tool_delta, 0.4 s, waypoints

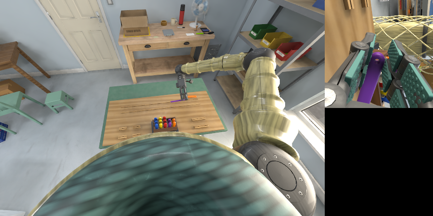R 174 676 541, 13 51 -85, -33 -79 -52, 21. Base. Head -15 57. Camera 853, 0 83 55, 100 0 0

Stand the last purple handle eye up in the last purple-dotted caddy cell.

R439576517472524574479 B500500500
